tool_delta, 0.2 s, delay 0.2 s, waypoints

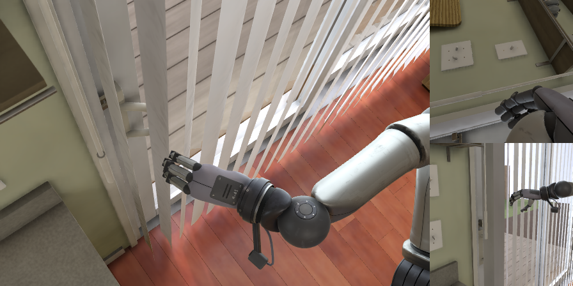R 9 714 246, -42 71 56, -85 -53 4, 45, tips 13 10 105, 18 68 105, 3 68 105, -10 66 102. Camera 1985, 7 92 39, 100 -8 0

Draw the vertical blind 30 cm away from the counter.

R550540556486461441487t500506500i500492500m500494500r500495500
